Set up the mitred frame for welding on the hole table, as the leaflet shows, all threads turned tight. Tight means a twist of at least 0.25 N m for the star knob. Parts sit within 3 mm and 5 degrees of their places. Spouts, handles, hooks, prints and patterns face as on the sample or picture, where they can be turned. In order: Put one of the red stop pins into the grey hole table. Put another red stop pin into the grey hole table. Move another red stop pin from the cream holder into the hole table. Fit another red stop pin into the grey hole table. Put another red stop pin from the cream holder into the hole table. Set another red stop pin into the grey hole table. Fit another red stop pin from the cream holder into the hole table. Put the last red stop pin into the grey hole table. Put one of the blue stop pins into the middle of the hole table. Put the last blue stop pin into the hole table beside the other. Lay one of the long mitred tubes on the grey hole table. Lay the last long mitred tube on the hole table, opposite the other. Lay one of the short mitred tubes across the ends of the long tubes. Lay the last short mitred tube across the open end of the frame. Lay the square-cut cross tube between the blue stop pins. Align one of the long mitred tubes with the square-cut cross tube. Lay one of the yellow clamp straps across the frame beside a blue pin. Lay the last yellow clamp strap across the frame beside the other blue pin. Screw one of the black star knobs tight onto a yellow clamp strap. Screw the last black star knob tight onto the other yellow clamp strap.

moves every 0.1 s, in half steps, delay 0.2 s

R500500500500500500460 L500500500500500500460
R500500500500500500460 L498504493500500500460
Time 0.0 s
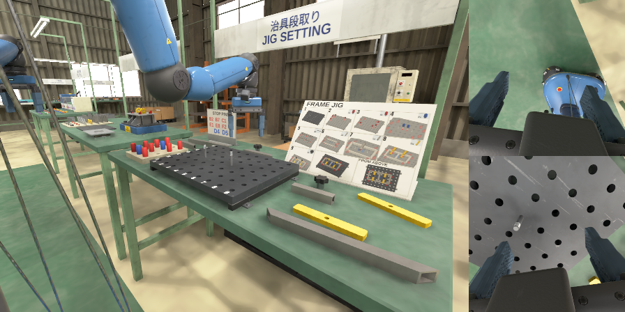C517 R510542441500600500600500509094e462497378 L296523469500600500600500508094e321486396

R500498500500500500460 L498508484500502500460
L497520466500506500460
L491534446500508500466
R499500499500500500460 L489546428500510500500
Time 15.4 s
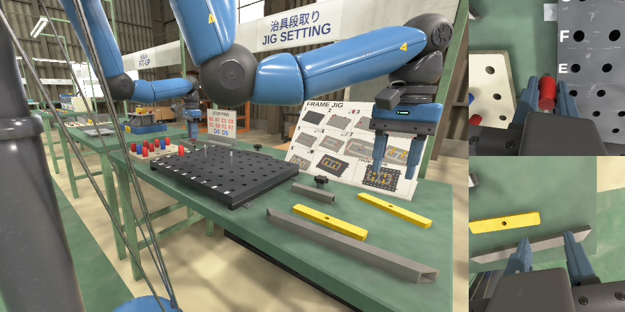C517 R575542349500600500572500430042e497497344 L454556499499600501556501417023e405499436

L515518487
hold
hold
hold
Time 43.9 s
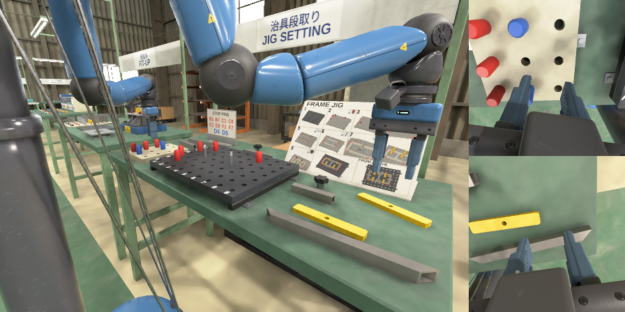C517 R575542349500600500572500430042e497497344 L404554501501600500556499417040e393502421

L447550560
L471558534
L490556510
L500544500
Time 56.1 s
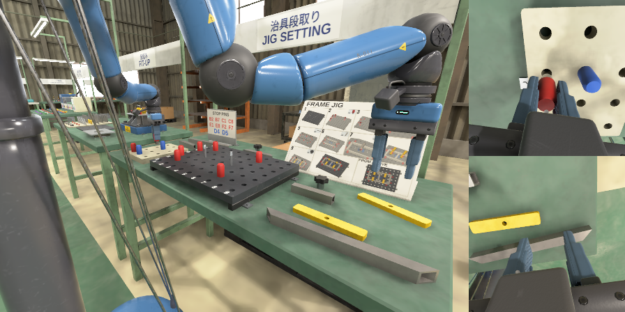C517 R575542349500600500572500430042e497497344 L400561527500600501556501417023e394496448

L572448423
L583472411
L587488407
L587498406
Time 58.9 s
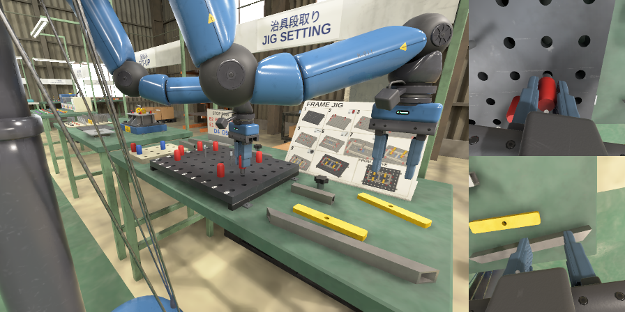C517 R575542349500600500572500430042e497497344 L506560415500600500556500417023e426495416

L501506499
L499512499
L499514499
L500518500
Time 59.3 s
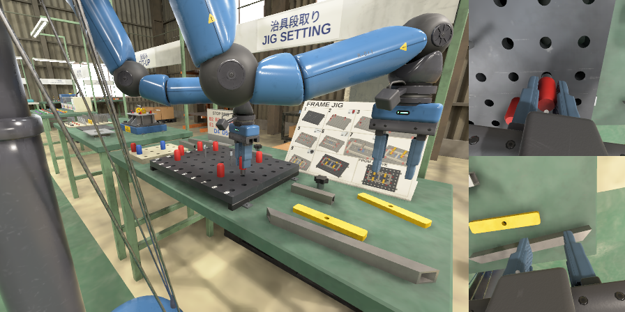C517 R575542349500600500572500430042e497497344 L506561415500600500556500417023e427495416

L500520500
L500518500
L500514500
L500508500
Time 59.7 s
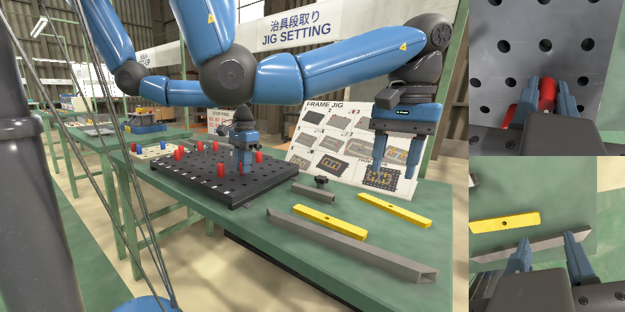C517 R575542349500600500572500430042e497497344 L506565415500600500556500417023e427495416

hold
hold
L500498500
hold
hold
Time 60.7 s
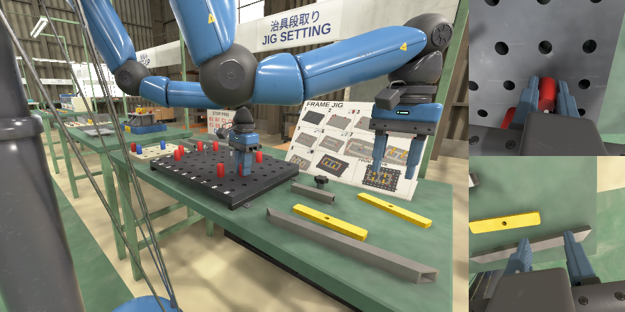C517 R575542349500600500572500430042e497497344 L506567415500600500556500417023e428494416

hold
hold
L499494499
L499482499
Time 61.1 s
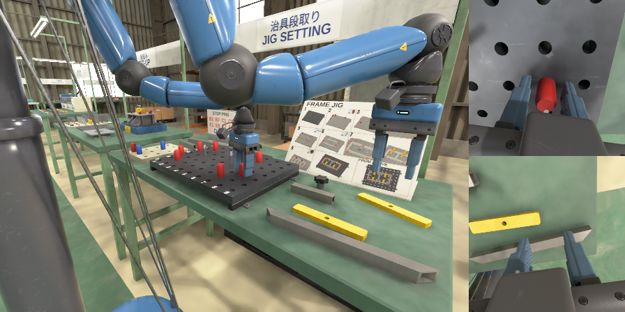C517 R575542349500600500572500430042e497497344 L506567415500600500556500417040e428494416

L496466502
L490446507
L474440519
L443450540
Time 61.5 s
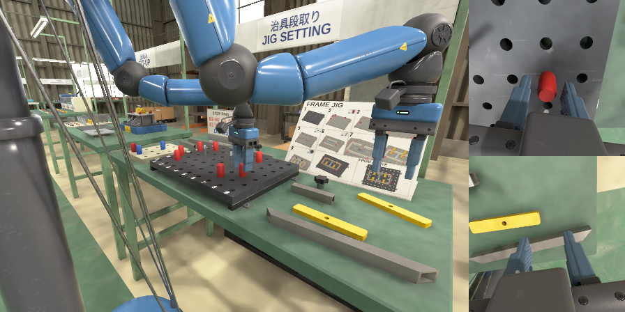C517 R575542349500600500572500430042e497497344 L506561415500600500556500417040e427495416

L418464558
L406480568
L399492573
L396498573
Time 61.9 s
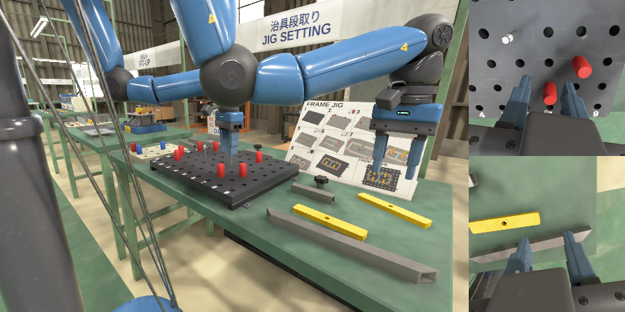C517 R575542349500600500572500430042e497497344 L493551424500600500556500417040e415499418

L401500571
L401502571
L398502571
L399502573500500500500
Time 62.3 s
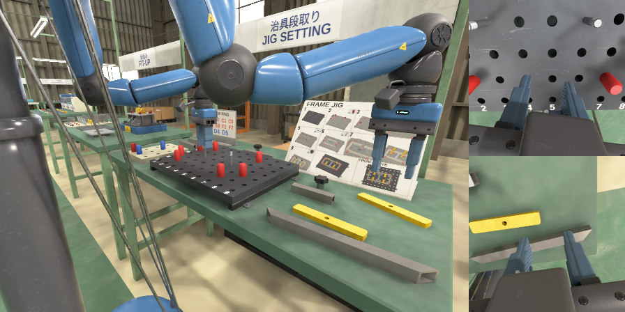C517 R575542349500600500572500430042e497497344 L471551440500600500556500417040e397502418

L399502573
L398502571
L399500573
L398500574
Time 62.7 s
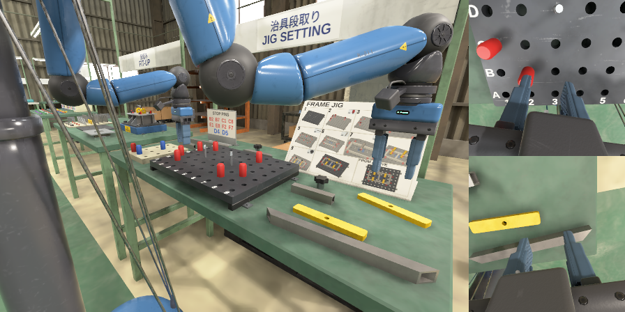C517 R575542349500600500572500430042e497497344 L449551456501600499556499417040e384501412

L399502573
L399502573
L398502574
L398500574
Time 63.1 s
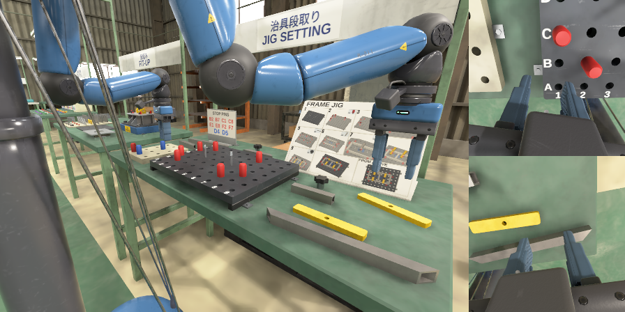C517 R575542349500600500572500430042e497497344 L427551472501600499556499417040e384500405

L398500574
L398502574
L399506573
L399514573
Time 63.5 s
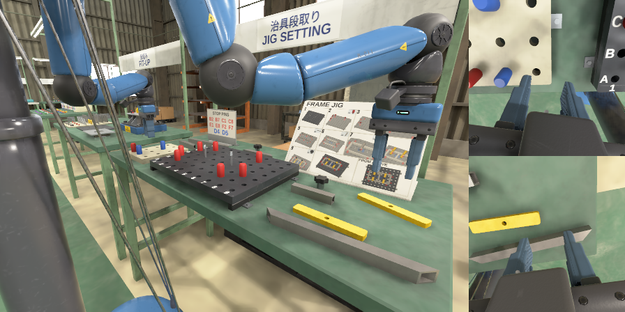C517 R575542349500600500572500430042e497497344 L405551487501600499556499417040e390501408

L406528568
L421550558
L443564540
L471564519
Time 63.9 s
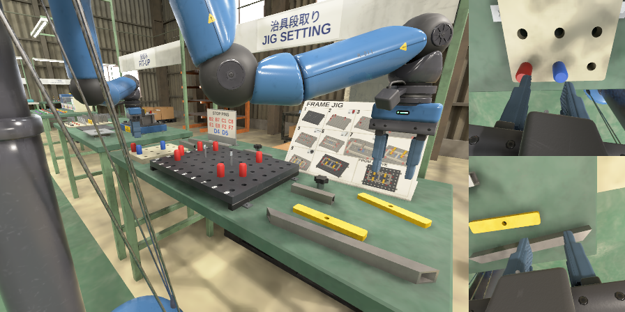C517 R575542349500600500572500430042e497497344 L385555502501600499556499417040e392502422

L490556507
L499544501
L500528500
L500512500
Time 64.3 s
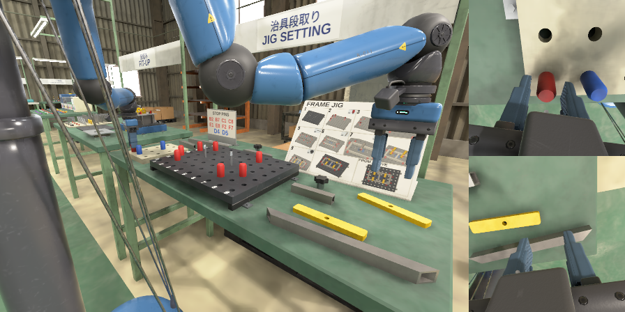C517 R575542349500600500572500430042e497497344 L379569506500600499556499417040e390501428

hold
hold
L500500500500500500460
hold
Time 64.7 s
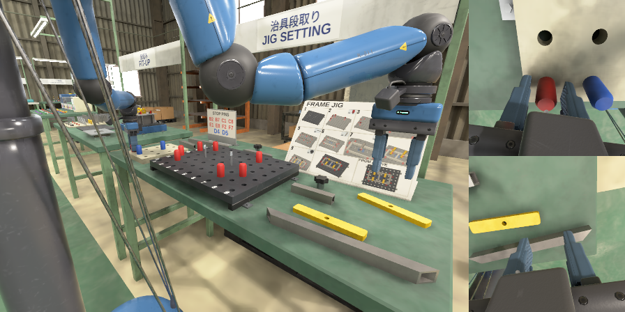C517 R575542349500600500572500430042e497497344 L379571506500600500556500417040e390501428

hold
hold
hold
hold
hold
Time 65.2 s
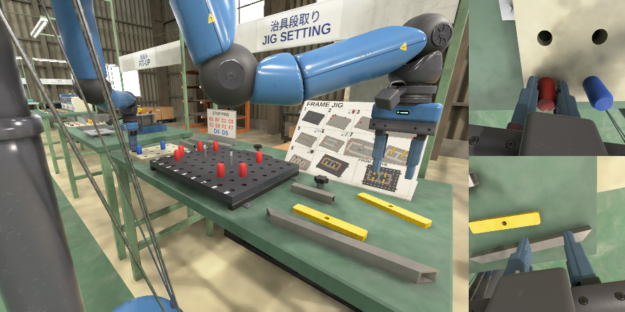C517 R575542349500600500572500430042e497497344 L379571506500600500556500417023e390501428

L500488500
L500472500
L501450499
L506430497
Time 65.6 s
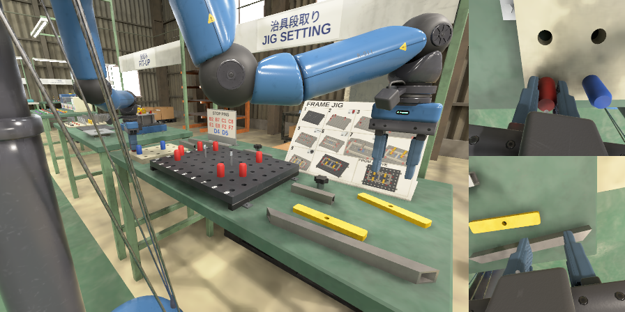C517 R575542349500600500572500430042e497497344 L379570506500600500556500417023e390501428

L526418486
L551416471
L578434458
L599456450
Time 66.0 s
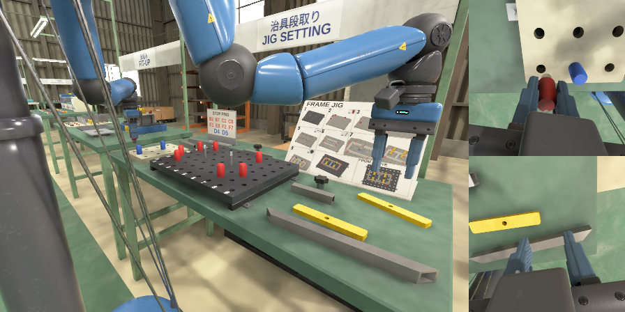C517 R575542349500600500572500430042e497497344 L383554504500600500556500417023e391501426

L607478444
L610492444
L610500444
L610500444
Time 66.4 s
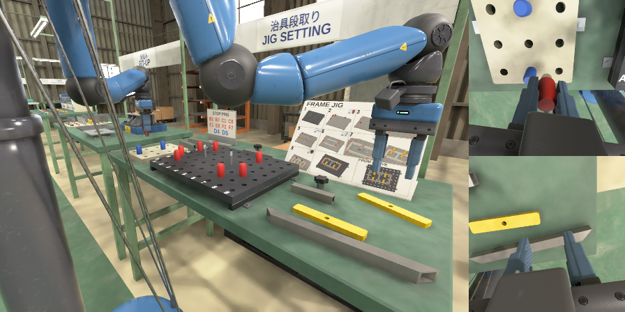C517 R575542349500600500572500430042e497497344 L404546493499600500556500417023e392502417

L610500444
L611500443
L611502443
L611502443
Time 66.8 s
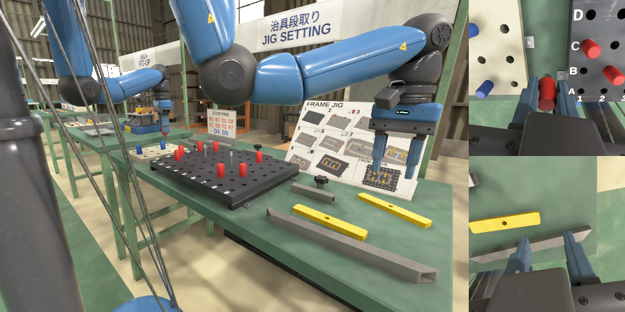C517 R575542349500600500572500430042e497497344 L428546481499600500556500417023e390502413

L611500443
L610500444
L610500444
L611500443
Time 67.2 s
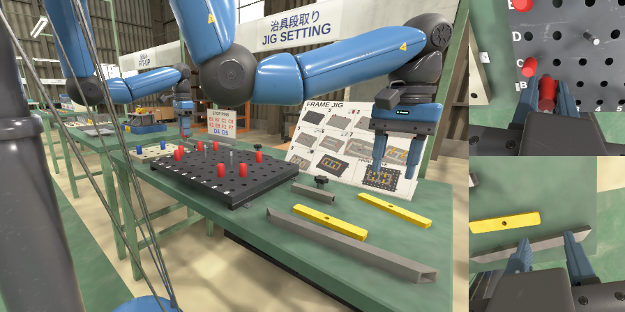C517 R575542349500600500572500430042e497497344 L452546469500600500556500417023e392502417

L613500444
L613500444
L611498443
L611498443
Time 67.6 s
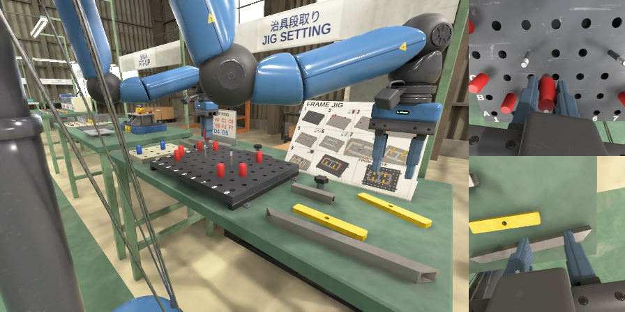C517 R575542349500600500572500430042e497497344 L476546457500600500556500417023e403501423

L613500444
L613504444
L610512444
L606524446
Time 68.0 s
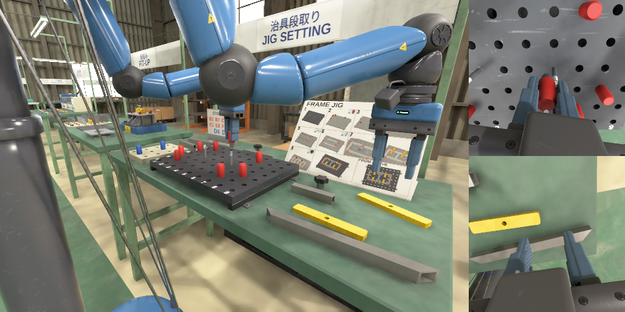C517 R575542349500600500572500430042e497497344 L500546445500600500556500417023e421497425

L585538456
L560550468
L533548482
L513536495
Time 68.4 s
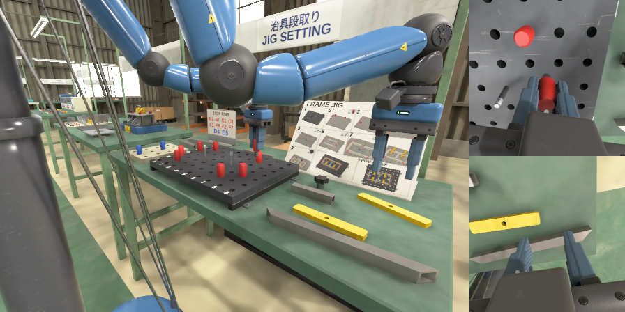C517 R576542349500600500572500430042e497497344 L520553434499600500556500417023e440488424

L503520500
L500508500
L499500499
hold
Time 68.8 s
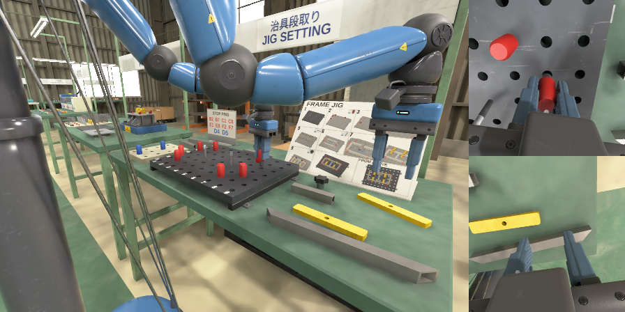C517 R575542349500600500572500430042e497497344 L524560433500600500556500417023e446484424

hold
L500504500
L501508499
L500510500
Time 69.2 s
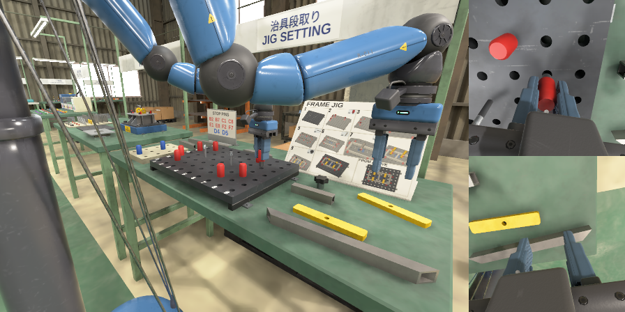C517 R575542349500600500572500430042e497497344 L523560433500600500556500417023e446484424

L500514500
L500518500
L500518500
L500516500
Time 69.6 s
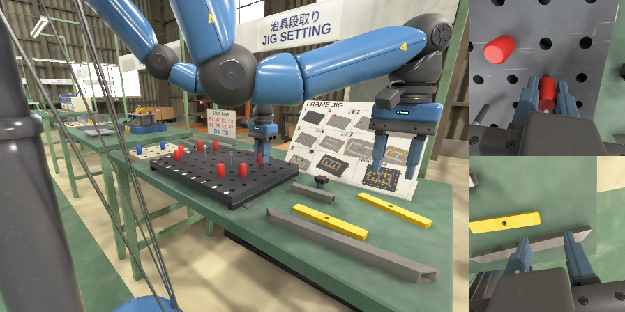C517 R575542349500600500572500430042e497497344 L523563433500600500556500417023e447483424

L499516499
hold
L500502500
hold
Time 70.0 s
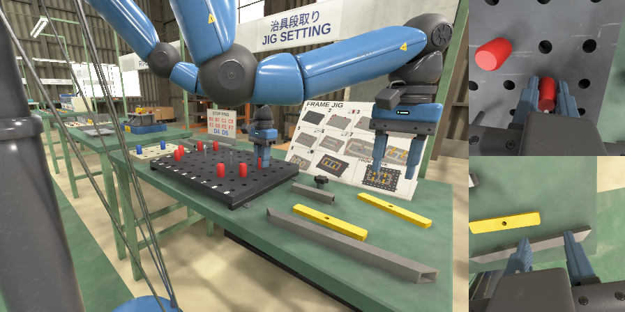C517 R575542349500600500572500430042e497497344 L524567433500600500556500417023e448482424

hold
L500502500500500500517
hold
hold
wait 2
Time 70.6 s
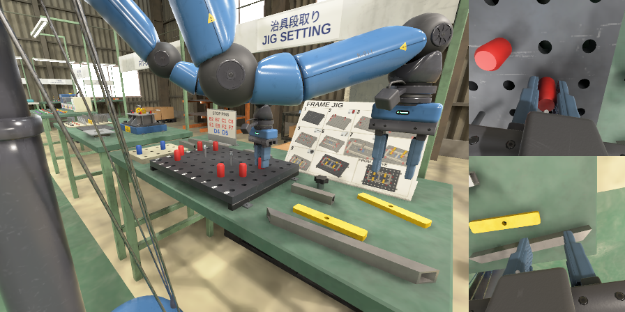C517 R575542349500600500572500430042e497497344 L524567433500600500556500417023e449482424

hold
L499496499
L497486500
L497470500
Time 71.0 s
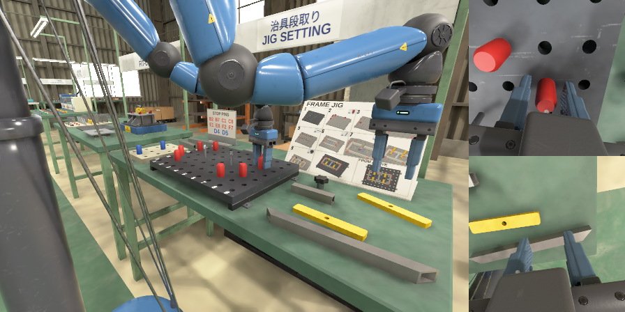C517 R575542349500600500572500430042e497497344 L524567433500600500556500417040e449482424

L493450504
L482438513
L454446534
L428460556
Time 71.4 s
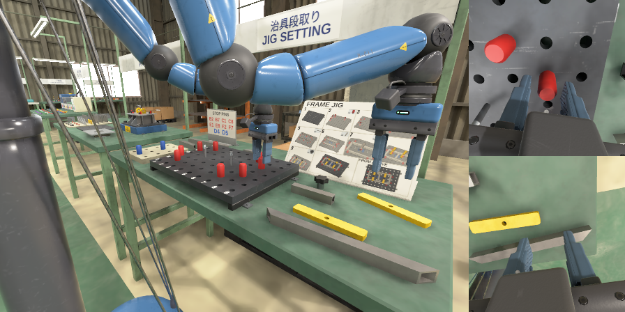C517 R575542349500600500572500430042e497497344 L523561433500600500556500417040e445484424

L409476568
L402488573
L401498574
L402500575
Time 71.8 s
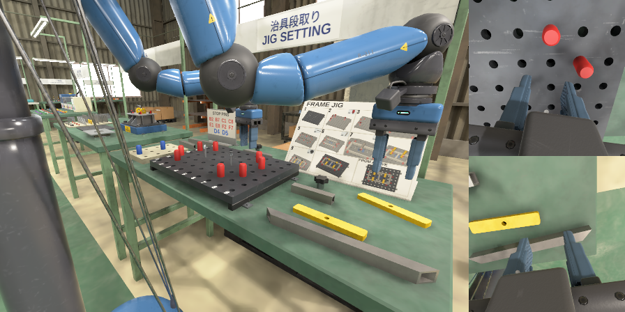C517 R575542349500600500572500430042e497497344 L509551443501600500556499417040e431493426

L403500574
L401502574
L401502574
L401502574
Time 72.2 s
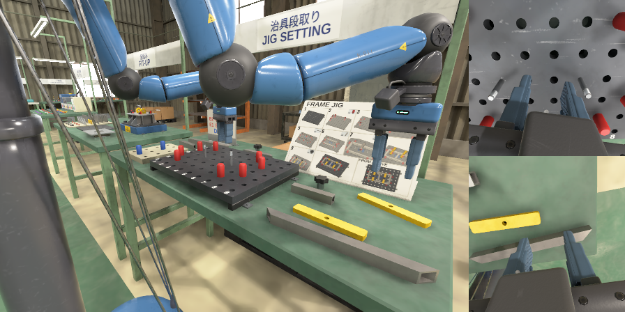C517 R575542349500600500572500430042e497497344 L488551459501600499556499417040e415498427

L401502574
L401502574
L402500575
L402500575
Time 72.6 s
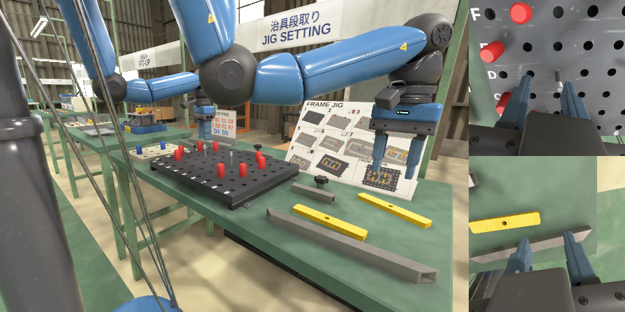C517 R575542349500600500572500430042e497497344 L467551475501600499556499417040e404500426

L401500574503500503500
L401502574
L402502575
L402504575
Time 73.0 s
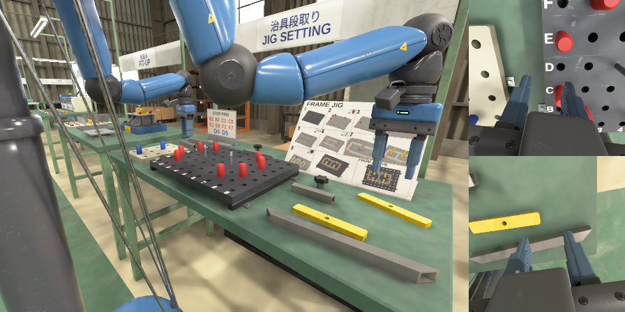C517 R575542349500600500572500430042e497497344 L445551491500600500556499417040e399501427

L402512575
L405524573
L420544559
L441562546
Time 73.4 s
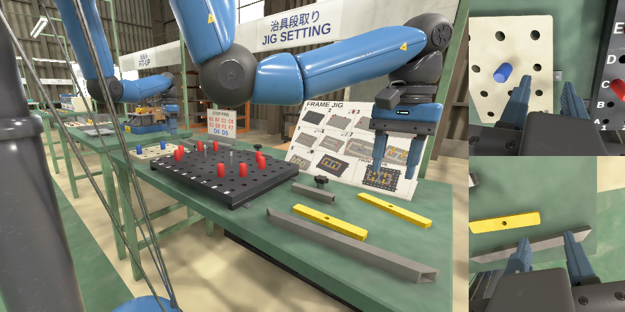C517 R575542349500600500572500430042e497497344 L424552508500600500556500417040e397500432

L467566527
L488558510
L497544503
L500532500
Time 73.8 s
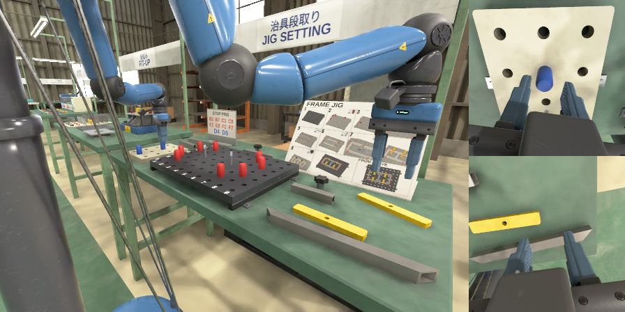C517 R575542349500600500572500430042e497497344 L411564517500600500556500417040e396499439

L500518500
hold
hold
hold
